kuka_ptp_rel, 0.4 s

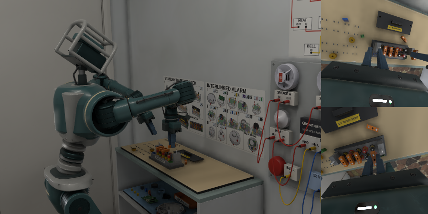R joints 104 21 -112 99 -79 72 -105, 438 -54 117, 0 0 -100, -3 -100 0, 11. L joints 104 46 -109 126 -109 64 83, 434 124 144, 38 -16 -91, -7 -99 15, 16. Torso joints 396. Base. Camera -473 -1561 646, 48 85 -19, 87 -50 -3

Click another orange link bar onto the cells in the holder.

R: PTP_REL {A1 -2.10, A2 -1.20, A3 -0.96, A4 -0.59, A5 -2.03, A6 -1.61, A7 -0.41}
R: GRIP(0.0)
L: PTP_REL {A1 -0.01, A2 0.05, A3 -0.01, A4 0.02, A5 -0.02, A6 -0.02, A7 -0.02}
